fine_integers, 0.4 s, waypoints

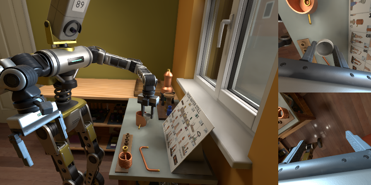R 324 -400 262, 20 0 -98, 0 -100 0, 110. L 480 101 139, 0 -1 -100, 99 -12 0, 45. Base. Camera 695 -657 579, -31 88 -36, 94 34 2
32355,-40020,26227,-31244,-63,-3116,11000,48007,10102,13909,23447,20835,-69,4459,0,0,0

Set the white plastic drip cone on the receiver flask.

32348,-40019,26243,-31253,-64,-3108,11000,52637,23531,16093,22689,21785,-46,3883,-3,-2,-1
